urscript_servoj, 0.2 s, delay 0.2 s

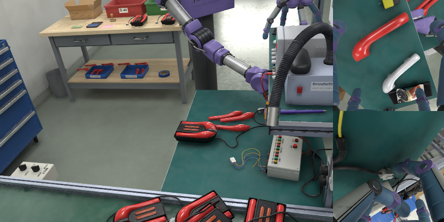R joints 41 -14 37 -4 -40 15, 867 -60 22, 70 10 -71, 70 10 71, 55, tips 0 35 123, 29 0 179, 0 110 179, -30 0 179. L joints 79 -20 38 70 -164 161, 738 14 423, 0 0 -100, -36 -93 0, 195, tips 0 110 179, 110 0 179, 0 -110 179, -110 0 179. Camera 1725 -931 926, -80 29 -53, 41 90 -13
servoj([0.7204, -0.2419, 0.6446, -0.0700, -0.6932, 0.2683]) # right
rq_move(183) # right
set_thumb([0.000, 0.035, 0.123]) # right
set_index([0.029, 0.000, 0.179]) # right
set_middle([0.000, 0.110, 0.179]) # right
set_ring([-0.030, 0.000, 0.179]) # right
servoj([1.3788, -0.3535, 0.6708, 1.2197, -2.8606, 2.8097]) # left
rq_move(0) # left
set_thumb([0.000, 0.110, 0.179]) # left
set_index([0.110, 0.000, 0.179]) # left
set_middle([0.000, -0.110, 0.179]) # left
set_ring([-0.110, 0.000, 0.179]) # left

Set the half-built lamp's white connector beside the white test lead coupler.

servoj([0.7227, -0.2423, 0.6314, -0.0836, -0.6830, 0.2778]) # right
set_thumb([0.000, 0.034, 0.122]) # right
set_index([0.030, -0.001, 0.179]) # right
set_ring([-0.030, 0.000, 0.178]) # right
